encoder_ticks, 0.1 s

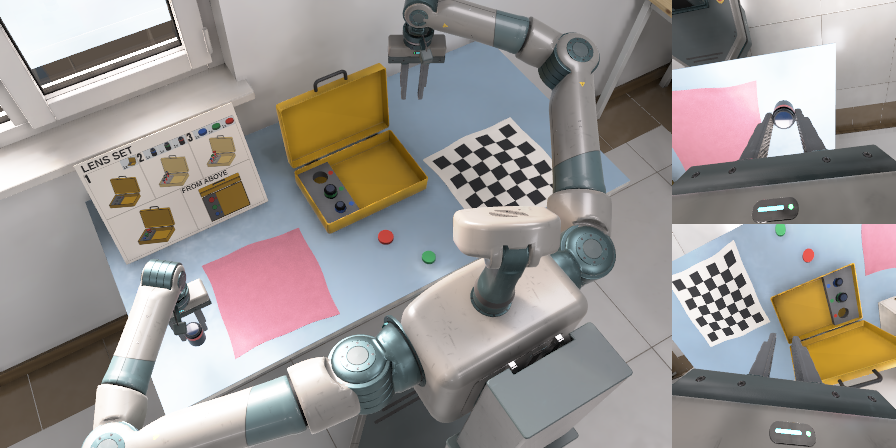R joints 107 37 -88 85 -77 103 -100, 655 -236 319, 1 -1 -100, 50 87 0, 30. L joints 75 84 -77 122 87 -89 38, 437 483 109, 1 0 -100, 1 100 0, 41. Torso joints 652. Base. Camera -233 425 1432, 49 -24 -84, -48 -88 -3
3270,2463,1041,3019,1168,3216,915,30,2901,3002,1175,3436,3041,1033,2475,41,652,0,0,2048

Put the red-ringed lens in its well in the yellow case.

3272,2462,1042,3016,1169,3219,914,30,2983,2913,1144,3431,3067,984,2558,28,649,0,0,2048
